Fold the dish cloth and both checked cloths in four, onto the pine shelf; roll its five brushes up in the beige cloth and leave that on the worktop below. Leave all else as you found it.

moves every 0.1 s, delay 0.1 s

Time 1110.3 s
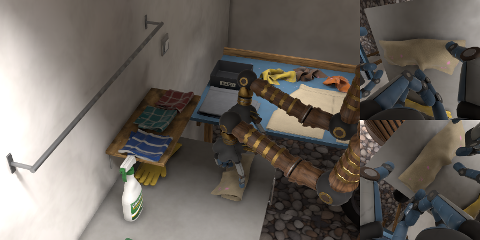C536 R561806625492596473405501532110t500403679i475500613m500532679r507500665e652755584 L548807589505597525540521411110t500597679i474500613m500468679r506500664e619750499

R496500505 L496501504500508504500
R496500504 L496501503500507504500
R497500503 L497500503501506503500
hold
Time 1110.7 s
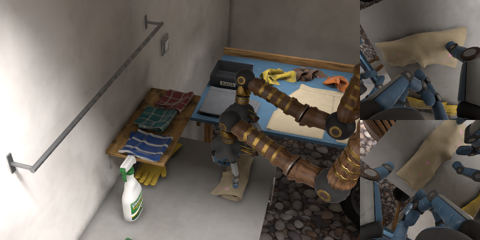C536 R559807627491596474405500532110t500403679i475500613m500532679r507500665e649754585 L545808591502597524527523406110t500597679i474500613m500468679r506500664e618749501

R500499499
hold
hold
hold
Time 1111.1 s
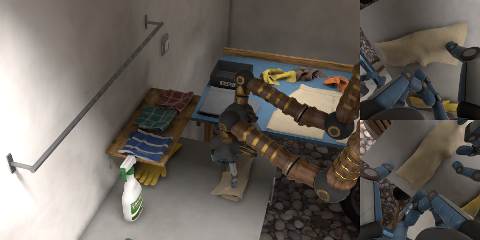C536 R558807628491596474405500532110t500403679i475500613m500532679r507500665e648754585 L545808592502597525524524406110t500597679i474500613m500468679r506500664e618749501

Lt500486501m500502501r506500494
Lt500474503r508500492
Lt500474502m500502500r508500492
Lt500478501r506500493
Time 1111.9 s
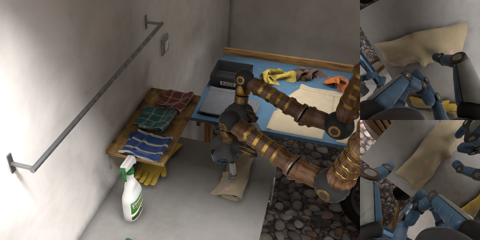C536 R558807628491596474405500532110t500403679i475500613m500532679r507500665e648754585 L545808592502597525524524406067t500557682i475500613m500470679r514500655e618749501

Lt500484498r504500493
Lt500485498
hold
hold
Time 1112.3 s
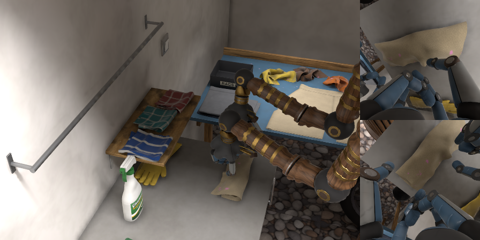C536 R558807628491596474405500532110t500403679i475500613m500532679r507500665e648754585 L545808592502597525524524406046t500535680i475500613m500470679r516500650e618749501

Rt500514500m500503500r505500494 Lt500496498
Rt500526502r507500493 Lt500495497
Rt500526502r507500493 Lt500495497
Rt500525500r506500493
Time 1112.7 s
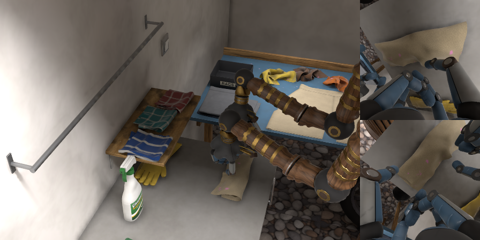C536 R558807628491596474405500532099t500415680i475500613m500534679r510500661e648754585 L545808592502597525524524406041t500531678i475500613m500470679r516500650e618749501

Rt500522499
Rt500521498r504500494
Rt500517498r504500494
Rt500513499r504500494
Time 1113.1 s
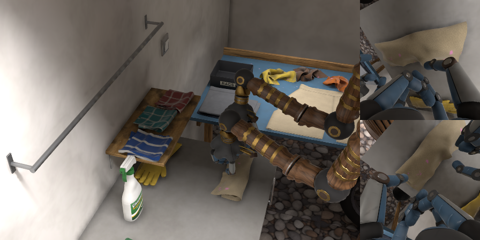C536 R558807628491596474405500532067t500448680i475500613m500535679r514500656e648754585 L545808592502597525524524406038t500528676i475500613m500470679r516500650e618749501

Rr504500494
Rr504500494
Rt500501500
hold
hold
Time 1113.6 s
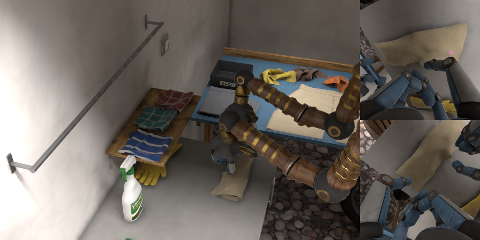C536 R558807628491596474405500532057t500458679i475500613m500535679r516500651e648754585 L545808592502597525524524406038t500528676i475500613m500470679r516500650e618749501

Rt500502498
Rt500504497
Rt500504497
Rt500503498
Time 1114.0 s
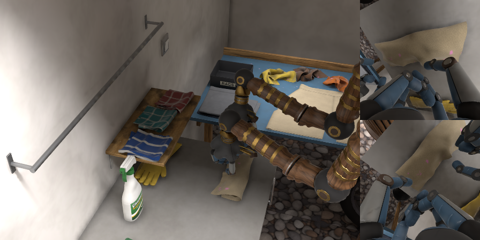C536 R558807628491596474405500532055t500461677i475500613m500535679r516500650e648754585 L545808592502597525524524406038t500528676i475500613m500470679r516500650e618749501

hold
L500500499499501501500
L500500499498502501500
L501500499497503501500
L501501499497504501500
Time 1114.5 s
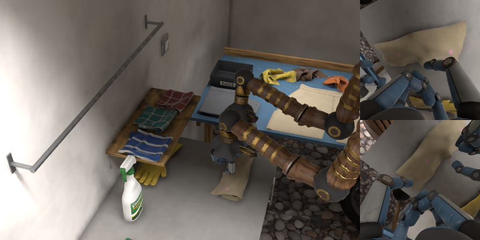C536 R558807628491596474405500532053t500463675i475500613m500535679r516500650e648754585 L545808592501597524523523405038t500528676i475500613m500470679r516500650e618749502

L501503499496504501500
L500505498496504501500
L500506498496504501500
L501506499495505501500
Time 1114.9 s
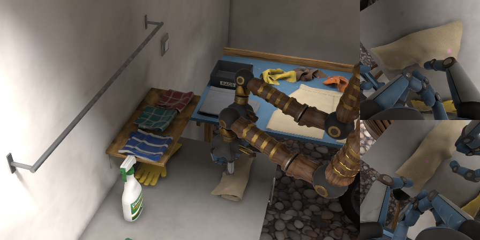C536 R558807628491596474405500532053t500463675i475500613m500535679r516500650e648754585 L545810592501598518516518403038t500528676i475500613m500470679r516500650e617748505

L501508500495505501500
L501509500496504501500
L501510499496503501500
L501511499497503501500
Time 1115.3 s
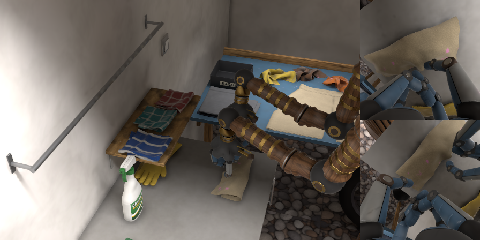C536 R558807628491596474405500532053t500463675i475500613m500535679r516500650e648754585 L545814592501599511509511401038t500528676i475500613m500470679r516500650e616746508

L501511498498502501500
L502510498499502501500
L501506499499501501500
Lt500500499
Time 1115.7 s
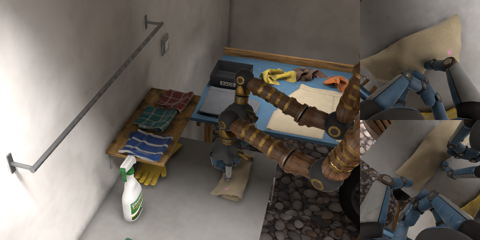C536 R558807628491596474405500532053t500463675i475500613m500535679r516500650e648754585 L545819592501600507506507400038t500527676i475500613m500470679r516500650e615746509

Lt500501500
hold
hold
hold
hold
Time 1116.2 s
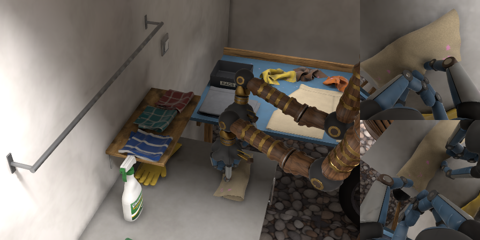C536 R558807628491596474405500532053t500463675i475500613m500535679r516500650e648754585 L545820592500600506505506400037t500527675i475500613m500470679r516500650e615746510

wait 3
Lt500495504m500506500
hold
Lt500495503m500506500
Lt500493501m500506500
Lt500490499m500506500
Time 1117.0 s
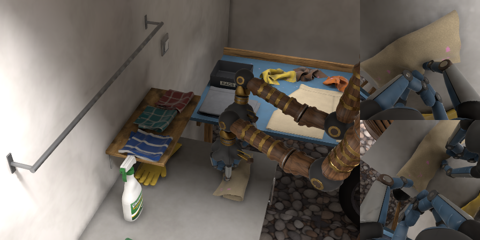C536 R558807628491596474405500532053t500463675i475500613m500535679r516500650e648754585 L545820592500600506505506400028t500523679i475500613m500475679r516500650e615746510

Lt500488498m500506500
Lt500485495m500506500
Lt500488495m500507499
Lm500508498
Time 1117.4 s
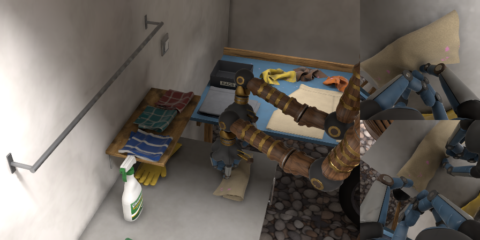C536 R558807628491596474405500532053t500463675i475500613m500535679r516500650e648754585 L545820592500600506505506400012t500512678i475500613m500481679r516500650e615746510

Lt500497498m500509497
Lm500510496
Lm500510495
Lm500511495
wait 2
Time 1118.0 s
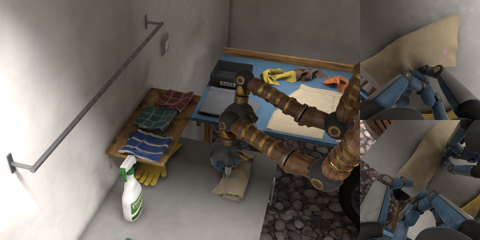C536 R558807628491596474405500532053t500463675i475500613m500535679r516500650e648754585 L545820592500600506505506400000t500505675i475500613m500487679r516500650e615746510

hold
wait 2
L502496498
L503493498
L503491497
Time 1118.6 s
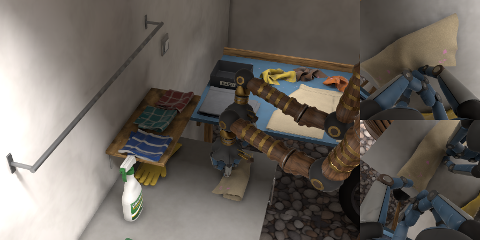C536 R558807628491596474405500532053t500463675i475500613m500535679r516500650e648754585 L545819592500600507505507400000t500506675i475500613m500487679r516500650e615746509

L504490497
L506489497
L507489497
L506490497
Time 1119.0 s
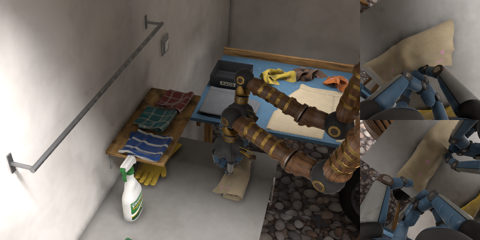C536 R558807628491596474405500532053t500463675i475500613m500535679r516500650e648754585 L547815591500600507505507400000t500506675i475500613m500487679r516500650e616746508

L506491496
L506493496e504499501
L506495497
L504496498
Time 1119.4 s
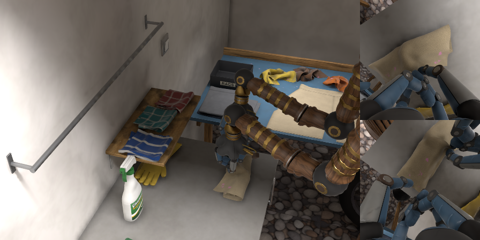C536 R558807628491596474405500532053t500463675i475500613m500535679r516500650e648754585 L549811590500600507505507400000t500506675i475500613m500487679r516500650e618747506

hold
hold
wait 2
L504494497505500498500
L508488495510499496500
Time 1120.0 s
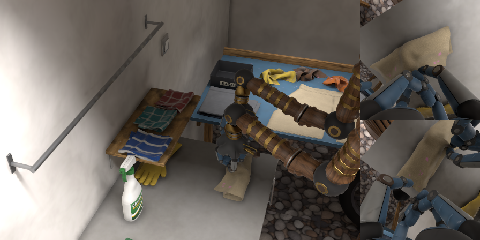C536 R558807628491596474405500532053t500463675i475500613m500535679r516500650e648754585 L550811590500600506505506400000t500506675i475500613m500487679r516500650e618747506

L509486493512499495500
L509488492511499495500
L509489493511499495500
L509489494511500495500
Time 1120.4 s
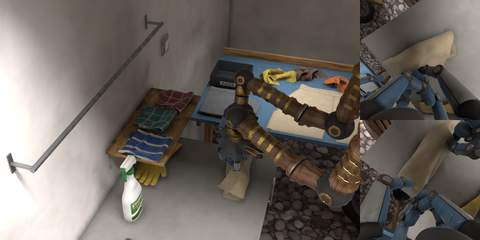C536 R558807628491596474405500532053t500463675i475500613m500535679r516500650e648754585 L554805588506597522507521403000t500506675i475500613m500487679r516500650e619751496

L506493496507500496500
hold
hold
hold
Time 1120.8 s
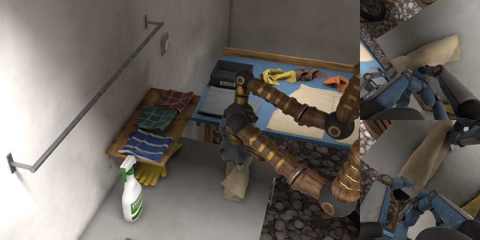C536 R558807628491596474405500532053t500463675i475500613m500535679r516500650e648754585 L556802587511594532509531405000t500506675i475500613m500487679r516500650e619752490

hold
hold
hold
L503496497
L505493496
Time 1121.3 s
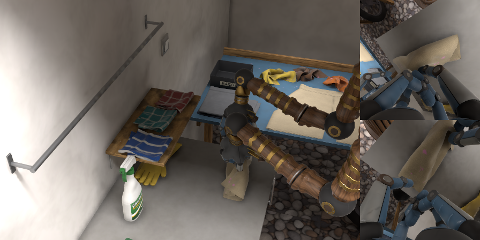C536 R558807628491596474405500532053t500463675i475500613m500535679r516500650e648754585 L556803587511594532509531405000t500506675i475500613m500487679r516500650e619752490

L506491496
L506489496
L506488495
L506488496
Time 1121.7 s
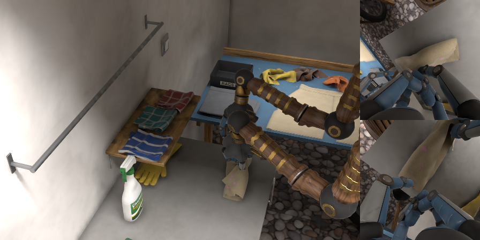C536 R558807628491596474405500532053t500463675i475500613m500535679r516500650e648754585 L558799586511594532509531405000t500506675i475500613m500487679r516500650e620753488

L505490496
L503492497
L502495498
hold
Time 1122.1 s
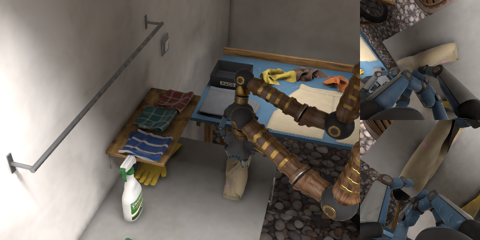C536 R558807628491596474405500532053t500463675i475500613m500535679r516500650e648754585 L560795585511594532509531405000t500506675i475500613m500487679r516500650e620753486

hold
hold
hold
hold
hold
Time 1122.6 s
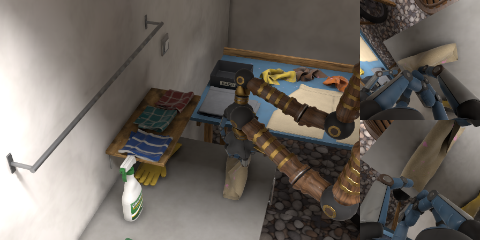C536 R558807628491596474405500532053t500463675i475500613m500535679r516500650e648754585 L560794585511594532509531405000t500506675i475500613m500487679r516500650e620753487

hold
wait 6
L500497498
L499495498
L498494498
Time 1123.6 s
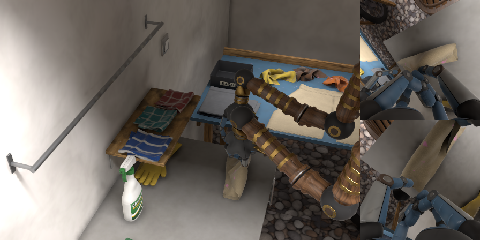C536 R558807628491596474405500532053t500463675i475500613m500535679r516500650e648754585 L560794584511594531509531405000t500506675i475500613m500487679r516500650e620753487

L498494497
L498493497
L498492498
L498493498
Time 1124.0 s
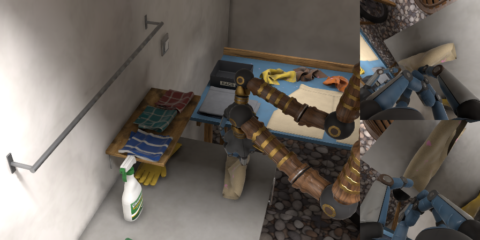C536 R558807628491596474405500532053t500463675i475500613m500535679r516500650e648754585 L559792584511594531509531405000t500506675i475500613m500487679r516500650e620753488

L498494497
L498494497
L498495498
hold
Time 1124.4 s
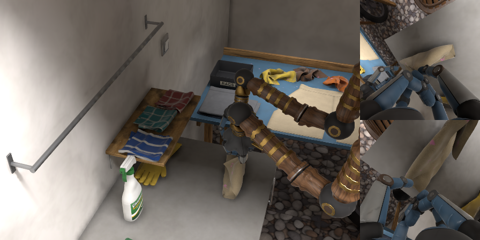C536 R558807628491596474405500532053t500463675i475500613m500535679r516500650e648754585 L558789583511594532509531405000t500506675i475500613m500487679r516500650e619752489

hold
hold
hold
hold
L500497499
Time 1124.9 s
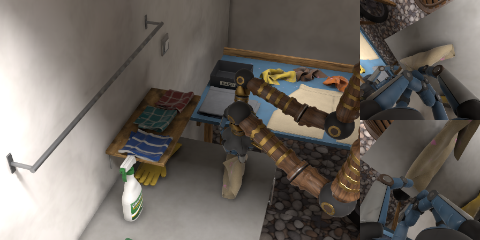C536 R558807628491596474405500532053t500463675i475500613m500535679r516500650e648754585 L557789583511594532509531405000t500506675i475500613m500487679r516500650e619752489

L499496499
L498495499
L497494499
L497494499
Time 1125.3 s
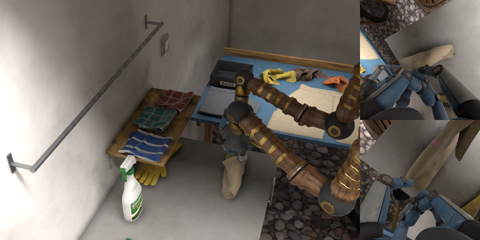C536 R558807628491596474405500532053t500463675i475500613m500535679r516500650e648754585 L557788583511594531509531405000t500506675i475500613m500487679r516500650e619752490

L497494499
L497494499
L498495499
hold
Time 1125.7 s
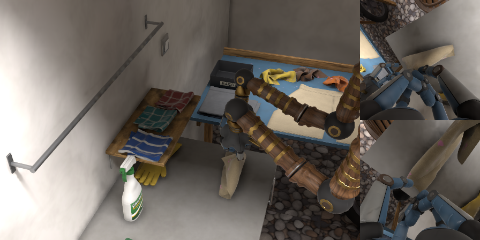C536 R558807628491596474405500532053t500463675i475500613m500535679r516500650e648754585 L555785584511594532509531405000t500506675i475500613m500487679r516500650e618752493

hold
hold
hold
hold
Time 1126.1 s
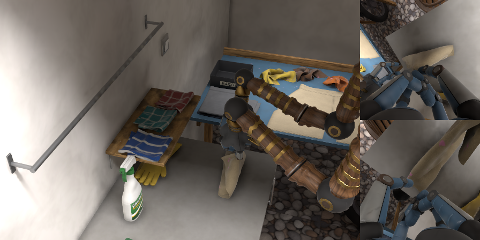C536 R558807628491596474405500532053t500463675i475500613m500535679r516500650e648754585 L554785584511594532509531405000t500506675i475500613m500487679r516500650e618751493

hold
hold
hold
hold
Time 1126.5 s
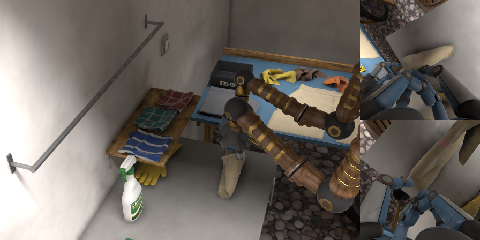C536 R558807628491596474405500532053t500463675i475500613m500535679r516500650e648754585 L554785584511594532509531405000t500506675i475500613m500487679r516500650e618751493

hold
hold
hold
hold
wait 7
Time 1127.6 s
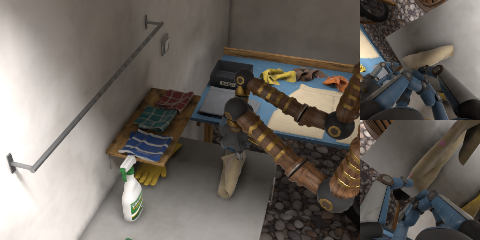C536 R558807628491596474405500532053t500463675i475500613m500535679r516500650e648754585 L554785584511594532509531405000t500506675i475500613m500487679r516500650e618751493

hold
hold
hold
hold
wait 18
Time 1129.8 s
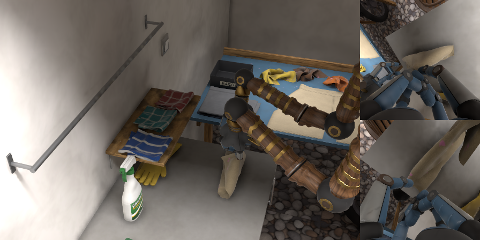C536 R558807628491596474405500532053t500463675i475500613m500535679r516500650e648754585 L554785584511594532509531405000t500506675i475500613m500487679r516500650e618751493

hold
hold
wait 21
L499502499
L497505499
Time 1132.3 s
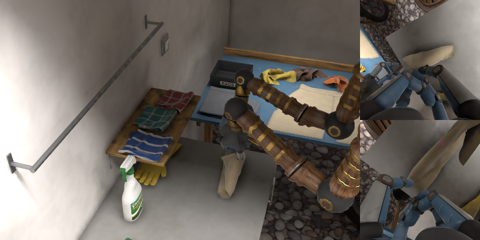C536 R558807628491596474405500532053t500463675i475500613m500535679r516500650e648754585 L554785584511594532509531405000t500506675i475500613m500487679r516500650e618751493

L496507500
L496508500
L496508501500500501500
L495507501498500502500e501498509
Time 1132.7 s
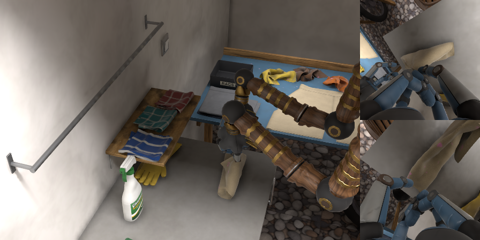C536 R558807628491596474405500532053t500463675i475500613m500535679r516500650e648754585 L552789584511594531509530405000t500506675i475500613m500487679r516500650e618751494

L495507501497500502500e501497513
L496506502496501502500
L497505501496501502500
L497503502497500501500
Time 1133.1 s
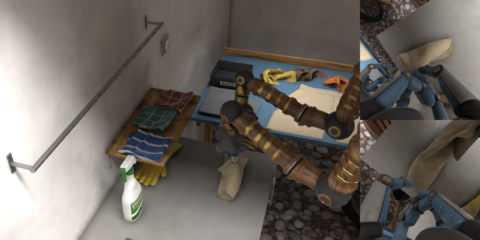C536 R558807628491596474405500532053t500463675i475500613m500535679r516500650e648754585 L550792585509596526507526404000t500506675i475500613m500487679r516500650e618750497

L497502501497500501500
L498501500498500501500
L500501499499500501500
L501500499
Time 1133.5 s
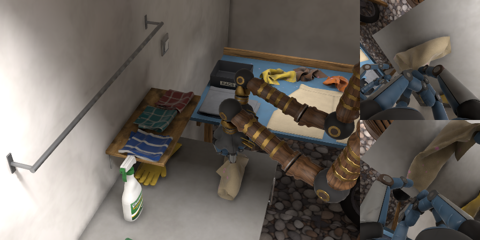C536 R558807628491596474405500532053t500463675i475500613m500535679r516500650e648754585 L549793586508597523507522403000t500506675i475500613m500487679r516500650e617749501

hold
hold
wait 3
R500499498
R495499495498500501500 L502499497501500499500
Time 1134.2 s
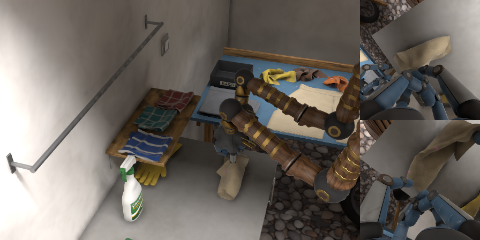C536 R558807628491596474405500532053t500463675i475500613m500535679r516500650e648754585 L549793586508597523507522403000t500506675i475500613m500487679r516500650e618749501

R490499491497500500500 L503499496503499499500
R486499488496501500500 L504499495505499498500
R484500484495501500500 L505499494507499497500
R485501482494500500500 L505499493508499497500
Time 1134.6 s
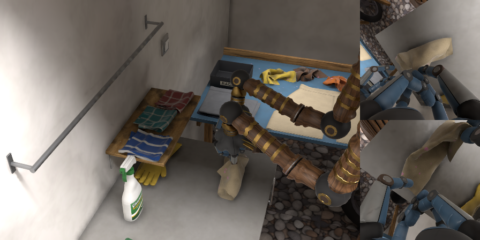C536 R553807624491595469405502533053t500463675i475500613m500535679r516500650e644754585 L550793585510596528509527404000t500506675i475500613m500487679r516500650e618750498

R486501480493500500500 L506500493508499497500
R490502478494500500500 L506499493508499497500
R493504477496500500500 L506499492507499497500
R494506478497500500500 L506499493507499497500
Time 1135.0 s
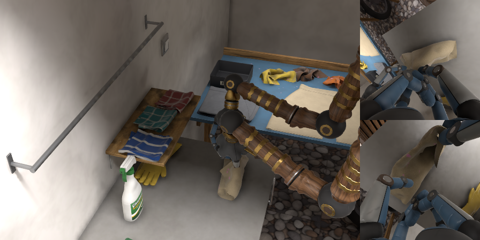C536 R547808615491591461405505532053t500463675i475500613m500535679r516500650e640753585 L552793583513591539512537408000t500506675i475500613m500487679r516500650e618753489

R495508479497500500500 L506499494507499497500
R496508482 L505499495506499498500
R498506486498500500500 L503499496505500498500
R499503492 L502500497
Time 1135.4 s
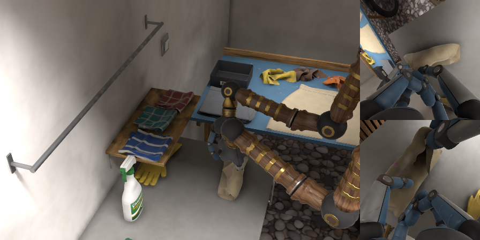C536 R545812606492590457405507532053t500463675i475500613m500535679r516500650e640753584 L554793581516587547514545412000t500506675i475500613m500487679r516500650e619754480

hold
hold
L501499499
hold
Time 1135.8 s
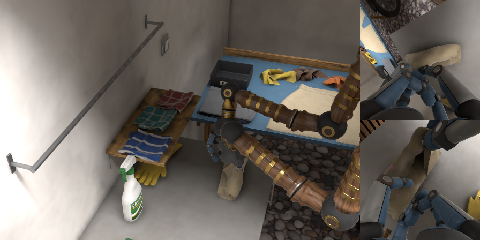C536 R544812605492590456405507532053t500463675i475500613m500535679r516500650e641753583 L555793581517586548515546413000t500506675i475500613m500487679r516500650e619754479

hold
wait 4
R500502497
R500504494
R500505492
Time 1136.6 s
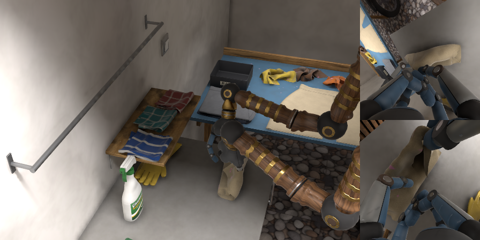C536 R544813605492590456405507532053t500463675i475500613m500535679r516500650e641753583 L555793581517586548515546412000t500506675i475500613m500487679r516500650e618754479

R499505493
R500503496
hold
hold
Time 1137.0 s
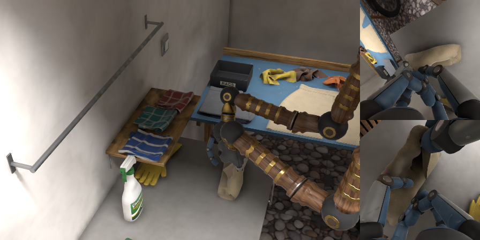C536 R544815603492590456405507532053t500463675i475500613m500535679r516500650e641753583 L555793581517586548515546413000t500506675i475500613m500487679r516500650e618754479

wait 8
R501500499
hold
hold
hold
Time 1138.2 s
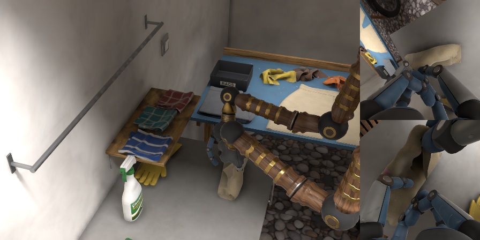C536 R544815603492590456405507532053t500463675i475500613m500535679r516500650e641753583 L555793581517586548515546413000t500506675i475500613m500487679r516500650e618754479

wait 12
R500500499
hold
hold
hold
R501500499
hold
hold
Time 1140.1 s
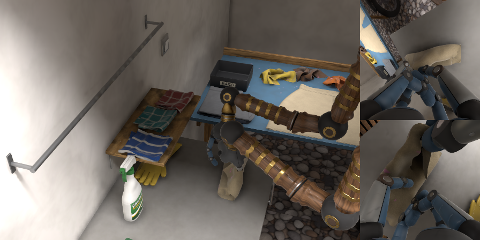C536 R544816603492590456405507532053t500463675i475500613m500535679r516500650e641753583 L555793581517586548515546413000t500506675i475500613m500487679r516500650e618754479

hold
R501500499
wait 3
R501500499
hold
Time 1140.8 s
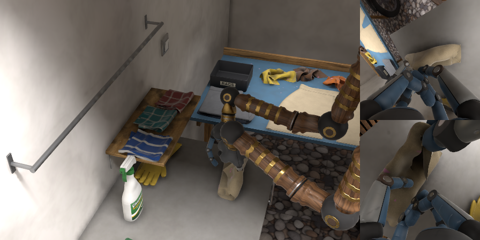C536 R544816603492590456405507532053t500463675i475500613m500535679r516500650e641753583 L555793581517586548515546413000t500506675i475500613m500487679r516500650e618754479

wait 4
R501500499
hold
R501500499
Rt500502498
